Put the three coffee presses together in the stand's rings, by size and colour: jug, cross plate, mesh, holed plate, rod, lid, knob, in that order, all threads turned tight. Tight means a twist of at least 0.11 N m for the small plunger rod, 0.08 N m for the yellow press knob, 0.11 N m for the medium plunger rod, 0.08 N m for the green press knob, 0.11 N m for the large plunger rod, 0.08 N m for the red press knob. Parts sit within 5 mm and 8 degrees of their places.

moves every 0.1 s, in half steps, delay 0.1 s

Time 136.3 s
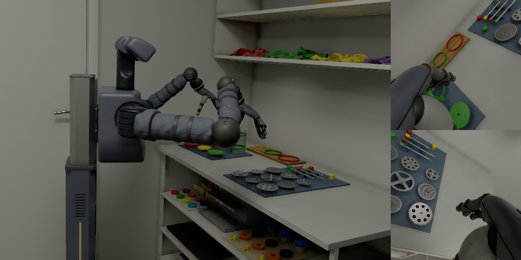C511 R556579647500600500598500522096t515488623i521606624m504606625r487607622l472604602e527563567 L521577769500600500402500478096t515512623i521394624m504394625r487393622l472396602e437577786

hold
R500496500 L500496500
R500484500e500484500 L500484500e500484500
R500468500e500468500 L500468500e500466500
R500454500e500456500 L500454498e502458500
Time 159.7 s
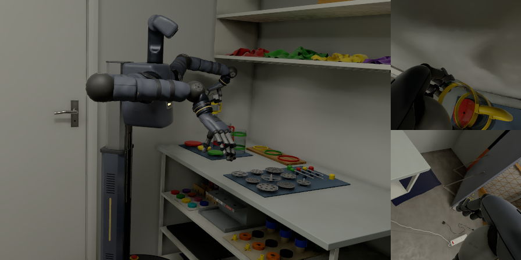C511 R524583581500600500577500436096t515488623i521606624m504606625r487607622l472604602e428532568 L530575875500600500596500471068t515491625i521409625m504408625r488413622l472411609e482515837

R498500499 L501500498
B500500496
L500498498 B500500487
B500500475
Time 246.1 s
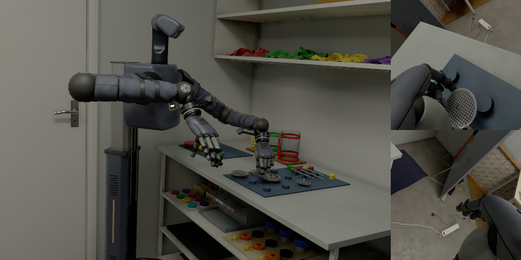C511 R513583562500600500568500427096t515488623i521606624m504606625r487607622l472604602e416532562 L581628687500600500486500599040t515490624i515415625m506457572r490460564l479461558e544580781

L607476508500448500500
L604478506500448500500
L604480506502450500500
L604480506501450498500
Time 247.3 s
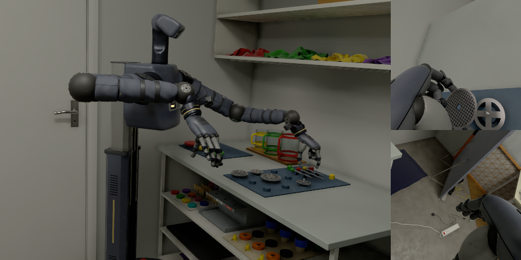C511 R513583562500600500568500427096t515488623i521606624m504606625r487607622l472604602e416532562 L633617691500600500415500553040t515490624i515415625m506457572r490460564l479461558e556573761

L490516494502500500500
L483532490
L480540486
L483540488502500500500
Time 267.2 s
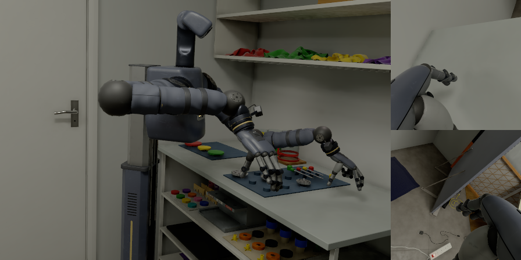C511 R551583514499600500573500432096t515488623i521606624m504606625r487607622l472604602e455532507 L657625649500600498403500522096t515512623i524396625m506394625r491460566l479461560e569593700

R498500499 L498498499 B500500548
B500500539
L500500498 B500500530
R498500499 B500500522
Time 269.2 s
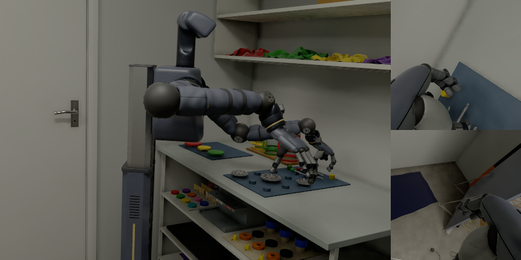C511 R574583530500600500585500447096t515488623i521606624m504606625r487607622l472604602e481532505 L650622701495597523401498486043t515479624i524422625m506421625r491460566l479461560e557591721

L493494565527484502500t500498500i500505500m500505500
L493494565528484504500t500498500i500504500m500505500
L495494565526484504500t500498499m500502499l500500499
L495492565526484504500t500497499i500503499r499500498l500500498
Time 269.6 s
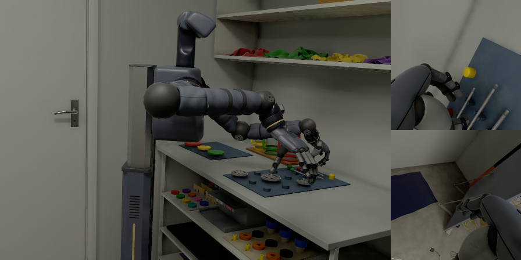C511 R574583530500600500585500447096t515488623i521606624m504606625r487607622l472604602e481532505 L648621716489591541404500473028t515474624i524432625m506431625r491460566l479461560e558589723

L494494563526482504500t500499500i500501500m500501500r499500500l500501500
L494494561525484502500t500498500i500501500m500501500r500500498l500500499
L495494557523486501500r500499498l500500498
L497494550521488501500t500499500r500500501l500500501
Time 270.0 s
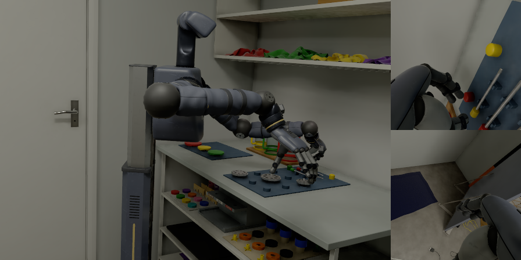C511 R574583530500600500585500447096t515488623i521606624m504606625r487607622l472604602e481532505 L647619731480581555408503462023t515472624i524434625m506433625r490460565l479461559e559586725

L498496542517490502500t500502500i500499500
L498498533513490503500r500500502l500500502
L498498525511492502500
L498498517508496500500
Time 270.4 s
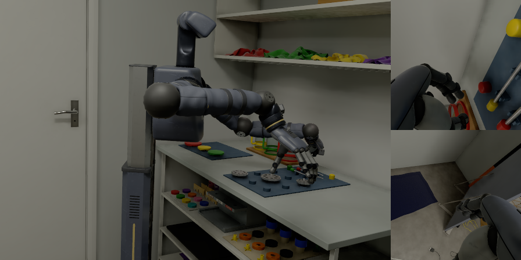C511 R574583530500600500585500447096t515488623i521606624m504606625r487607622l472604602e481532505 L646618741473573563411507454023t515472624i524434625m506433625r490460566l478461560e560584725

L498500511
L499500504
hold
hold
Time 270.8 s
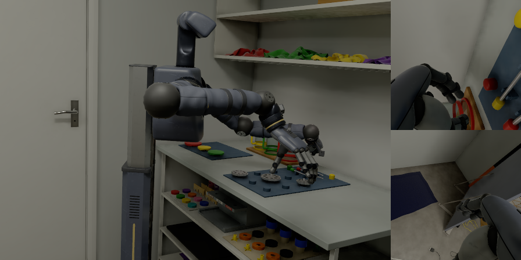C511 R574583530500600500585500447096t515488623i521606624m504606625r487607622l472604602e481532505 L645617743472571565412509453024t515473624i524433625m506433625r490460566l478461560e561584726

L500518500
L498538499500498500500e499504494
L498550499
L500550500
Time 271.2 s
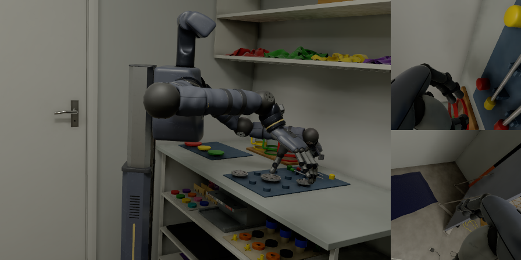C511 R574583530500600500585500447096t515488623i521606624m504606625r487607622l472604602e481532505 L645623743472570565412509452024t515473624i524433625m506433625r490460566l478461560e560585725

L500550500
L500546500
L500538500
L500528498
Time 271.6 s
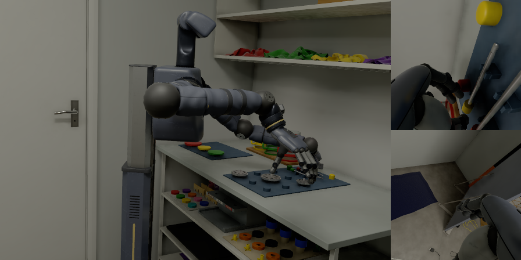C511 R574583530500600500585500447096t515488623i521606624m504606625r487607622l472604602e481532505 L645633743471570565413509452024t515473624i524433625m506433625r490460566l478461560e560586722

L500516498
hold
hold
hold
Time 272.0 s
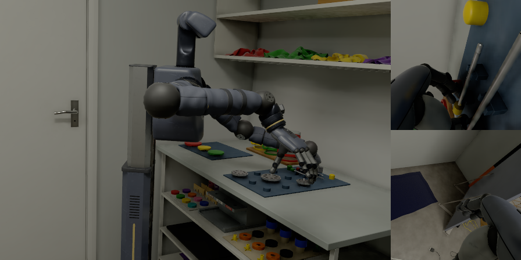C511 R574583530500600500585500447096t515488623i521606624m504606625r487607622l472604602e481532505 L645636743472571565412509452024t515473624i524433625m506433625r490460566l478461560e560587720

hold
Lt500497500i500504500m500503500
Lt500491500m500509500
Lt500494501i500505500m500506501
Li500505500
Lt500502500i500505500m500499500
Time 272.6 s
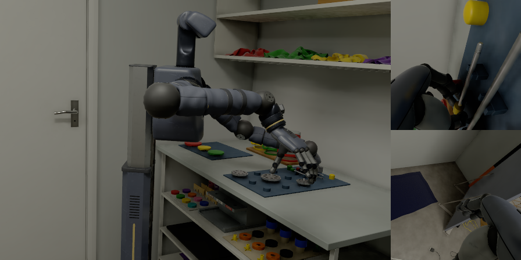C511 R574583530500600500585500447096t515488623i521606624m504606625r487607622l472604602e481532505 L645636743472571565412509452014t515467624i524437625m506439625r490460566l478461560e560587720

Lt500496499i500501500m500502499
Lt501490497i499502499m500505498r500500498l501500498
Lt501488497m500506498r500500497
Lt501491498m500505499l501500497
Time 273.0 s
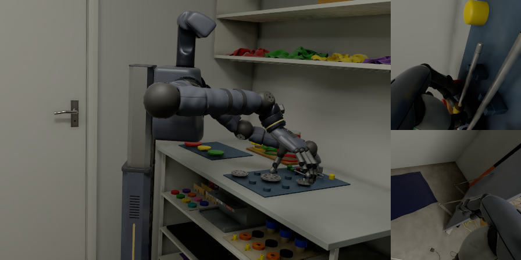C511 R574583530500600500585500447096t515488623i521606624m504606625r487607622l472604602e481532505 L645636743472571565412509452012t515467624i524440625m506440625r490460566l479461559e560587720

Lt500490497i500503499m499505498r500500497
Lt501489496i499504498m499506497r500500497l501500497
Lm499507497
Lt501487496i499505498m500508497r500500497l500500498
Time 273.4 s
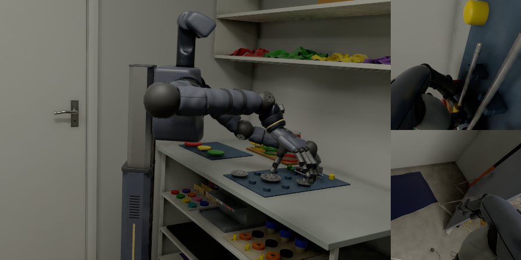C511 R574583530500600500585500447096t515488623i521606624m504606625r487607622l472604602e481532505 L645636743472571565412509452011t515466624i523440625m506440625r490460562l479461556e560587720

L500496500l500500498
L500478500t500487496i500506499r500499497l500500498
L497460497496502499500l500499498
L490456482482504492500r500499498
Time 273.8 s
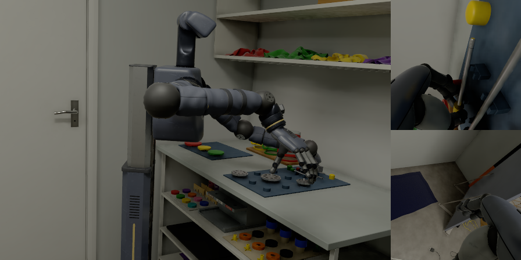C511 R574583530500600500585500447096t515488623i521606624m504606625r487607622l472604602e481532505 L645634743472570565412509453010t516465624i523440625m506440625r490460559l479461553e560587721

L483464463464508488500t500486496m499508497l500499499
L478474452453510484500t500485495i498506498r499499499l500499499
L475482446448512481500t500484494i498507497m499509496
L472486445448512480500r500499499l500499499e450526541
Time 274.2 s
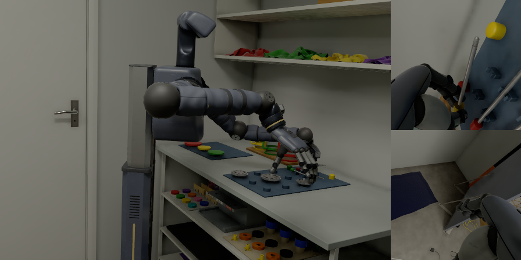C511 R574583530500600500585500447096t515488623i521606624m504606625r487607622l472604602e481532505 L642627735482586548410506456009t516465624i524440625m506440625r490459557l478459552e553590729

L473488447446510480500r500499499
L475488446444512482500t499485495
L477490446445512484500
L477492446445512484500
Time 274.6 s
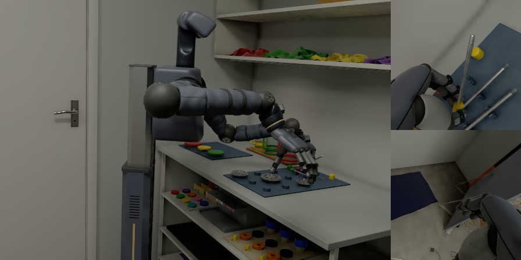C511 R574583530500600500585500447096t515488623i521606624m504606625r487607622l472604602e481532505 L637625722499599511407504462009t516464624i523440625m505441625r490458556l478458551e542597736

L475492446443512487500
L475492448443512487500
L477494448445512486500
L481496453452510489500
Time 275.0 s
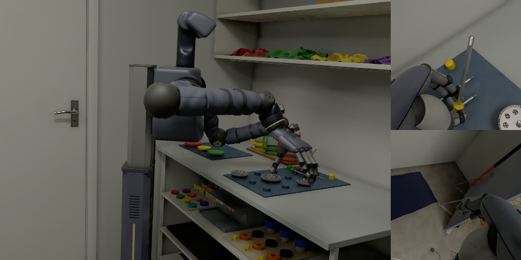C511 R574583530500600500585500447096t515488623i521606624m504606625r487607622l472604602e481532505 L633623708510595470405501470009t515465624i523441625m505441625r490458556l478458551e531603738

L484498461459508491500
L486500468468506493500
L491500478478506495500
L496498491489504496500
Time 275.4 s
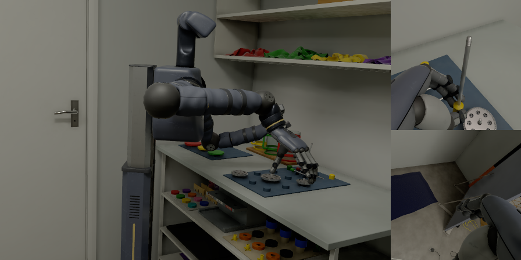C511 R574583530500600500585500447096t515488623i521606624m504606625r487607622l472604602e481532505 L629622698514580442403500476009t515465624i523441625m505441625r490458556l478458551e523607736

L500500498
hold
hold
L496508482498500490500
